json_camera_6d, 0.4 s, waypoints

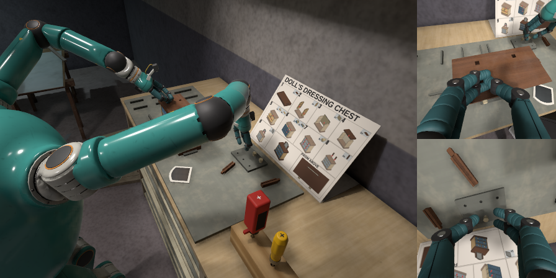R 135 18 974, 17 73 67, -28 -61 74, 24, tips 0 -21 145, 12 20 147, -12 20 146. L -159 -159 1032, 71 47 53, 20 59 -79, 0, tips 0 3 143, 12 -1 145, -12 1 144. Base. Camera 689, 0 -80 -60
{"right": {"position": [0.135, 0.018, 0.974], "rotation": [-0.947, 0.308, -0.097, -0.275, -0.614, 0.740], "gripper": 0.024, "thumb": [0.000, -0.021, 0.145], "index": [0.012, 0.020, 0.147], "middle": [-0.012, 0.020, 0.146]}, "left": {"position": [-0.159, -0.159, 1.032], "rotation": [0.679, -0.659, -0.324, 0.196, 0.588, -0.785], "gripper": 0.000, "thumb": [0.000, 0.003, 0.143], "index": [0.012, -0.001, 0.145], "middle": [-0.012, 0.001, 0.144]}, "base": [0.000, 0.000, 0.000]}

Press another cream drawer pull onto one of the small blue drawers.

{"right": {"position": [0.182, 0.029, 0.992], "rotation": [-0.998, -0.025, 0.049, 0.053, -0.663, 0.747], "gripper": 0.024, "thumb": [0.000, -0.022, 0.146], "index": [0.012, 0.020, 0.147], "middle": [-0.012, 0.020, 0.146]}, "left": {"position": [-0.158, -0.158, 1.033], "rotation": [0.679, -0.659, -0.324, 0.195, 0.587, -0.785], "gripper": 0.000, "thumb": [0.000, -0.010, 0.136], "index": [0.012, 0.010, 0.139], "middle": [-0.012, 0.011, 0.139]}, "base": [0.000, 0.000, 0.000]}
